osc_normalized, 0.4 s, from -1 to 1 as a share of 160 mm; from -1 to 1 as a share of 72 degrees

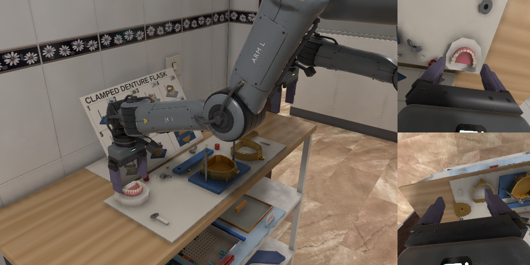R 300 -253 195, 0 0 -100, 0 100 0, 94. L 514 254 68, 0 0 -100, 1 100 0, 84. Base. Camera -168 791 633, 56 -70 -44, -78 -62 -1

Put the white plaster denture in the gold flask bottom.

[0.000, 0.000, 0.000, 0.000, 0.000, 0.000, -1.00, 0.001, 0.000, -0.101, 0.002, 0.003, -0.007, -0.79, 0.000, 0.000, 0.000]
